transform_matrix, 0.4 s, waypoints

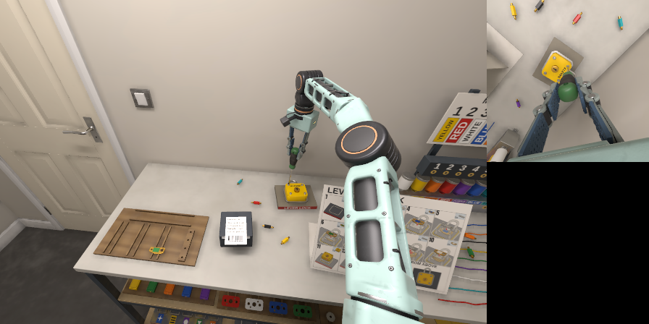R 721 32 252, 4 0 -100, 55 83 2, 31. Base. Camera 4 146 773, 77 10 -63, 13 -99 0
matrix: -0.834 0.551 0.037 0.721 0.551 0.834 0.004 0.032 -0.029 0.024 -0.999 0.252; gripper: 0.031
base: 0.000 0.000 0.000

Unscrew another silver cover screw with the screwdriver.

matrix: -0.698 0.715 0.041 0.724 0.716 0.698 0.006 0.013 -0.025 0.034 -0.999 0.272; gripper: 0.000
